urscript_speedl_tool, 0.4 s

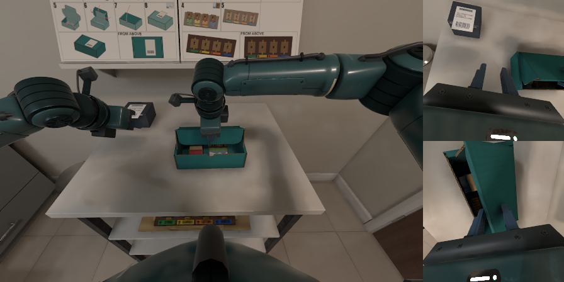R -2 301 381, 1 91 41, -3 -41 91, 36. L -232 263 367, 8 70 71, 99 0 -12, 32. Base. Head 0 42. Camera 435, 0 67 75, 100 0 0

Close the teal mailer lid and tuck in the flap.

speedl(in_tool([0.002, -0.041, 0.036, -0.50, -0.01, 0.00]), a=5) # right
rq_move(175) # right
speedl(in_tool([0.001, -0.001, -0.001, 0.00, -0.01, -0.01]), a=5) # left
rq_move(180) # left
set_base([0.000, 0.000, 0.000])
set_head([0.00, 0.00])
